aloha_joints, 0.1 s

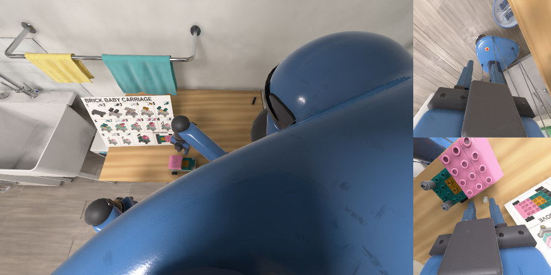R joints -15 -7 119 11 -112 -99, 356 -100 84, -6 16 -99, 88 47 2, 33. L joints 6 -26 135 0 -109 -6, 265 234 91, 0 0 -100, 0 -100 0, 40. Torso joints 831. Base. Head -38 66. Camera 77 -37 825, 32 -25 -91, -62 -78 0
[0.098, -0.457, 2.362, -0.001, -1.905, -0.096, 0.43, -0.270, -0.128, 2.073, 0.186, -1.953, -1.727, 0.35, 0.831, 0.000, 0.000, 0.000, -0.670, 1.149]

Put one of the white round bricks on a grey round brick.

[0.097, -0.461, 2.366, -0.001, -1.903, -0.096, 0.43, -0.264, -0.102, 1.966, 0.174, -1.913, -1.854, 0.35, 0.831, 0.000, 0.000, 0.000, -0.670, 1.149]
